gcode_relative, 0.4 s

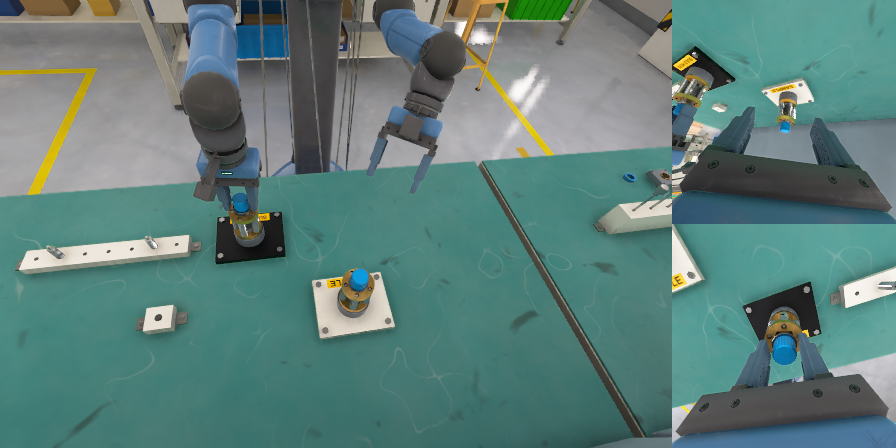R 568 -61 134, 0 0 -100, 11 -99 0, 41. L 511 229 187, 59 -23 -78, 37 93 1, 78. Camera 939 123 629, -57 1 -82, -8 99 7

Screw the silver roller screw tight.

T1 G91 G1 X0.3 Y0.0 Z0.6 A0.4 B-0.1 C0.2 S1.0
